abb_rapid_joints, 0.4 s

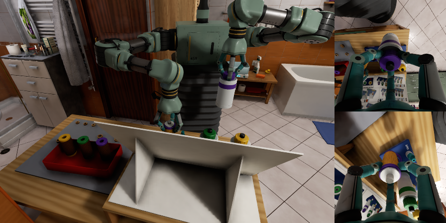R joints 93 39 -98 106 -121 100 111, 483 -184 179, 0 0 -100, -26 97 0, 37, tips 0 -27 146, 23 14 145, -22 13 145. L joints 105 25 -76 121 -111 125 157, 356 72 353, 0 0 -100, -19 98 0, 38, tips 0 26 144, 23 -12 145, -26 -13 145. Torso joints 433. Base. Camera 1042 -192 626, -83 0 -55, 1 100 -2
T_ROB_R: MoveAbsJ [93.1,39.2,-98.3,106.3,-120.6,100.4,110.7], vmax, fine, tool0;
T_ROB_R: g_MoveTo 37.0;
T_ROB_R: Set_thumb [0.0,-26.8,145.6];
T_ROB_R: Set_index [22.9,13.9,145.3];
T_ROB_R: Set_middle [-22.0,13.5,145.3];
T_ROB_L: MoveAbsJ [104.6,25.0,-75.7,121.4,-111.3,124.5,157.4], vmax, fine, tool0;
T_ROB_L: g_MoveTo 37.6;
T_ROB_L: Set_thumb [0.0,25.6,143.9];
T_ROB_L: Set_index [22.5,-12.0,144.6];
T_ROB_L: Set_middle [-26.2,-12.9,144.8];
Set_torso [433.1];
Set_base [0.0,0.0,0.0];

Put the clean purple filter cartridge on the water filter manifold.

T_ROB_R: MoveAbsJ [92.5,32.4,-97.3,100.5,-120.4,100.6,111.7], vmax, fine, tool0;
T_ROB_R: g_MoveTo 22.1;
T_ROB_R: Set_thumb [0.0,-5.3,135.6];
T_ROB_R: Set_index [-3.3,-2.2,129.6];
T_ROB_R: Set_middle [2.3,-3.1,130.3];
T_ROB_L: MoveAbsJ [104.6,24.9,-75.6,121.5,-111.2,124.5,157.5], vmax, fine, tool0;
T_ROB_L: g_MoveTo 22.7;
T_ROB_L: Set_thumb [-1.0,0.5,131.5];
T_ROB_L: Set_index [-12.4,1.1,122.6];
T_ROB_L: Set_middle [15.9,8.9,110.8];
Set_base [0.0,-0.1,0.0];
